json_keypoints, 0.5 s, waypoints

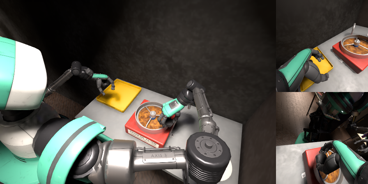R 395 -335 188, 1 0 -100, -69 72 -1, 37, tips 14 21 124, 24 72 125, 6 74 126, -11 43 56, -22 42 50. L 430 70 205, -12 -39 -91, -96 26 1, 52, tips 15 -13 124, 24 -80 125, 6 -80 125, -10 -40 66, -22 -39 60. Base. Camera -40 -416 804, 63 37 -69, 48 -87 -2
{"right": {"points": [394.5, -335.0, 308.5, 415.3, -355.9, 188.6, 375.6, -314.4, 188.3], "thumb": [14.2, 20.6, 124.1], "index": [23.8, 71.6, 125.1], "middle": [5.9, 74.4, 125.8], "ring": [-10.5, 43.4, 55.7], "little": [-21.9, 42.2, 50.4]}, "left": {"points": [443.7, 117.9, 314.8, 395.0, 79.9, 205.9, 464.2, 61.1, 205.1], "thumb": [15.1, -13.4, 124.3], "index": [23.7, -80.0, 125.3], "middle": [5.9, -80.1, 125.3], "ring": [-9.8, -40.0, 65.9], "little": [-21.5, -38.8, 59.8]}, "base": [0.0, 0.0, 0.000]}

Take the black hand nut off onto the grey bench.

{"right": {"points": [353.3, -413.6, 239.1, 350.6, -434.7, 119.2, 355.1, -392.9, 119.1], "thumb": [18.3, 52.9, 113.1], "index": [21.8, 56.4, 121.0], "middle": [5.6, 56.5, 119.7], "ring": [-10.7, 43.5, 55.5], "little": [-22.1, 42.1, 50.1]}, "left": {"points": [443.6, 118.5, 315.0, 394.8, 80.7, 205.9, 464.3, 61.8, 205.2], "thumb": [15.2, -13.1, 124.3], "index": [23.7, -79.3, 125.2], "middle": [5.8, -80.3, 125.4], "ring": [-10.7, -40.1, 66.1], "little": [-21.3, -38.8, 59.9]}, "base": [-0.1, 0.2, 0.000]}
